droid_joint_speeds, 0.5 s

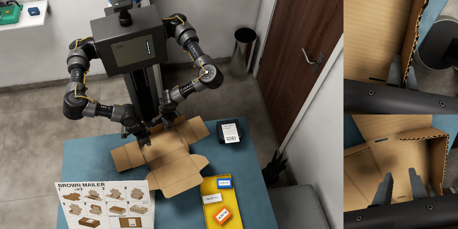R joints 99 13 -115 97 -56 9 77, 515 -68 103, -2 17 -98, -99 -12 0, 30. L joints 89 11 -118 112 -54 -13 103, 417 54 19, 2 -17 -98, -99 -12 0, 3. Torso joints 801. Base. Camera 1265 -56 1489, -53 10 -84, 29 95 -7

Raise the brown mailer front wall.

[-0.04, -0.02, 0.10, 0.54, -0.06, -0.32, 0.48, 0.78, -0.01, 0.00, -0.01, -0.02, 0.01, -0.01, -0.02, 1.00, 0.006, 0.000, 0.000, 0.000]
